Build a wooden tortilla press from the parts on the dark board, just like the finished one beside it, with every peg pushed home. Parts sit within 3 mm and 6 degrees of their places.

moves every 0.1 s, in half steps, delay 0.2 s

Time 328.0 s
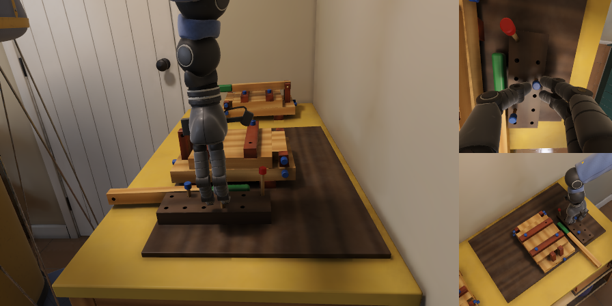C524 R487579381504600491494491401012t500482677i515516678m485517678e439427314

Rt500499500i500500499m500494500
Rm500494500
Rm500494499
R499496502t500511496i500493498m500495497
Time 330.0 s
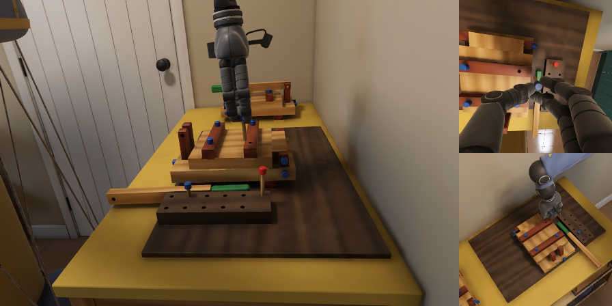C524 R503548414506599486494486401000t500489675i515517678m485500673e458412340

R504512514
R499508504
hold
R499498502
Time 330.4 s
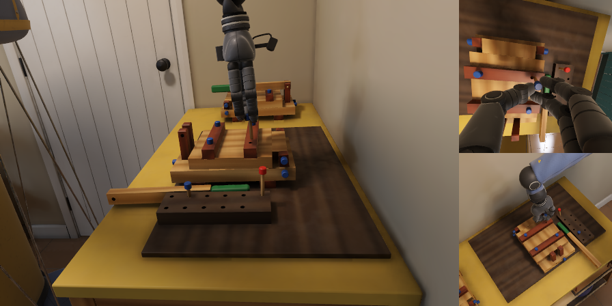C524 R505551418506599485494486401000t500489675i515517678m485500673e461414345

hold
hold
hold
hold
hold
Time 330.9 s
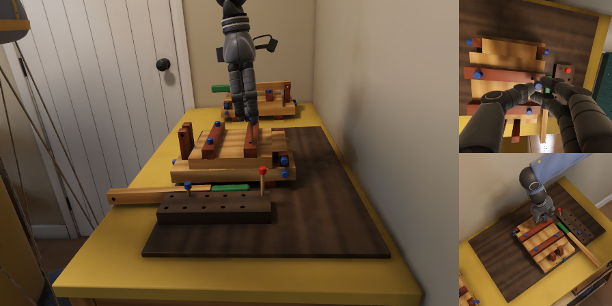C524 R505551418507599485494486401000t500489675i515517678m485500673e461414345

hold
Ri500476489
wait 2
R497500505501500502500
R496504509499500504500
R496506509499500504500
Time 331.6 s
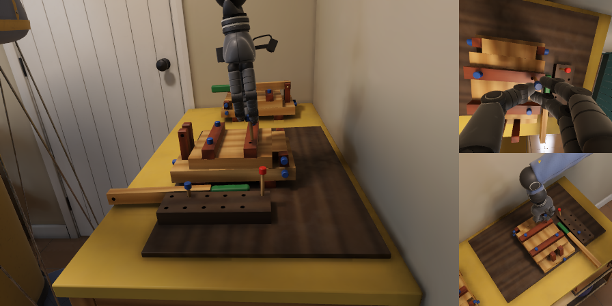C524 R505551419506599486494486401000t500489675i515517678m485500673e461414345

R496506507501500504500
R497504503
R496504499
R496504501
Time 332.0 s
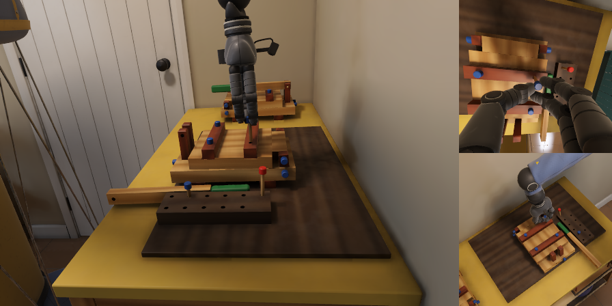C524 R505553420503599486494486401000t500489675i515517678m485500673e462416347

R499506502
R499512502
R498518501t500516493i500476489
R498520501
